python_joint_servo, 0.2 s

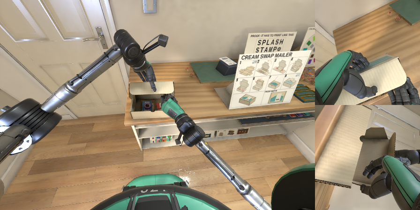R joints -8 27 -27 126 -40 -21 -17, 482 -101 915, 94 -27 -21, 32 92 23, 23, tips 15 28 125, 24 65 125, 6 65 126, -10 40 66, -21 39 63. L joints 67 24 -56 101 51 -89 69, 509 -18 989, -21 -31 -93, -97 0 22, 60, tips 15 -10 124, 21 -85 125, 4 -86 125, -12 -86 122, -28 -88 109. Torso joints 263. Base. Head -4 45. Camera 125 -6 1311, 63 -5 -78, -7 -100 1
right.servo_j([-0.137, 0.468, -0.478, 2.199, -0.699, -0.367, -0.291])
right.gripper.move(0.023)
right.move_thumb(0.015, 0.028, 0.125)
right.move_index(0.024, 0.065, 0.125)
right.move_middle(0.006, 0.065, 0.126)
right.move_ring(-0.010, 0.040, 0.066)
right.move_little(-0.021, 0.039, 0.063)
left.servo_j([1.175, 0.423, -0.974, 1.770, 0.889, -1.561, 1.200])
left.gripper.move(0.060)
left.move_thumb(0.015, -0.010, 0.124)
left.move_index(0.021, -0.085, 0.125)
left.move_middle(0.004, -0.086, 0.125)
left.move_ring(-0.012, -0.086, 0.122)
left.move_little(-0.028, -0.088, 0.109)
torso.move(0.263)
base.move(0.000, 0.000, 0.000)
head.move(-0.068, 0.784)

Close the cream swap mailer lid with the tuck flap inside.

right.servo_j([-0.255, 0.533, -0.406, 2.300, -0.697, -0.357, -0.266])
right.gripper.move(0.022)
right.move_index(0.023, 0.065, 0.126)
right.move_little(-0.021, 0.040, 0.061)
left.servo_j([1.170, 0.426, -0.980, 1.774, 0.877, -1.553, 1.199])
left.gripper.move(0.054)
left.move_thumb(0.012, -0.016, 0.124)
left.move_index(0.021, -0.086, 0.125)
left.move_middle(0.004, -0.085, 0.125)
